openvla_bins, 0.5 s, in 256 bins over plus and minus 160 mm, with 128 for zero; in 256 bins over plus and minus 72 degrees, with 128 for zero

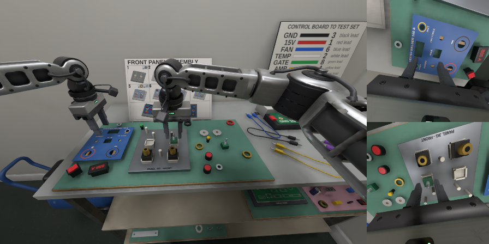R -35 45 433, 0 80 61, -100 2 -4, 33. L -312 19 467, 0 80 60, 5 60 -80, 49. Base. Camera 376, 0 -80 -60

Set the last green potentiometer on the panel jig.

183 107 113 127 126 126 83 128 128 128 128 128 128 114 128 128 128
